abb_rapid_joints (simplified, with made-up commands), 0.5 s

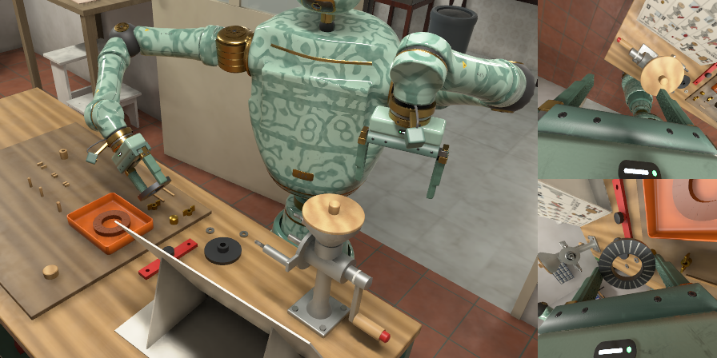R joints 87 86 -98 112 -62 54 3, 418 -297 123, 21 73 -65, -20 -61 -76, 88. L joints 127 38 -95 73 163 -140 91, 528 266 379, 0 0 -100, 0 -100 0, 110. Torso joints 330. Base. Camera 1287 317 879, -77 -28 -57, -37 93 4
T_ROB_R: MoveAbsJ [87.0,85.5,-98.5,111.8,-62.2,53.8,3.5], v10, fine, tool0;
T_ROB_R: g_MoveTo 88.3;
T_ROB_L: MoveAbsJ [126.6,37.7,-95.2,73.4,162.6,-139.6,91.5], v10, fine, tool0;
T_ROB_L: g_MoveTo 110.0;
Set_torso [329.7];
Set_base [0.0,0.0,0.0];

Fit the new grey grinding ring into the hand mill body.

T_ROB_R: MoveAbsJ [78.9,70.5,-95.4,105.8,-26.8,40.0,-18.3], v300, fine, tool0;
T_ROB_R: g_MoveTo 78.0;
T_ROB_L: MoveAbsJ [126.8,37.8,-95.3,73.4,162.9,-139.7,91.6], v10, fine, tool0;
Set_torso [328.6];
Set_base [0.1,0.0,0.0];
